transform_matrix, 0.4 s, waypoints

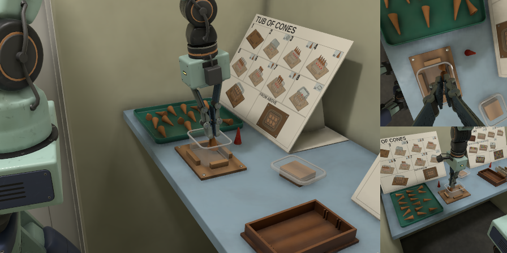R 440 131 75, 14 2 -99, 99 9 14, 4. Camera 128 -667 476, 28 86 -42, 95 -31 0
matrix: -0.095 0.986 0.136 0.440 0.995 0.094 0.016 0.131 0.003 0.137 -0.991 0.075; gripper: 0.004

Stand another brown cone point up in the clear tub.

matrix: -0.096 0.986 0.139 0.441 0.995 0.094 0.018 0.131 0.005 0.140 -0.990 0.070; gripper: 0.002
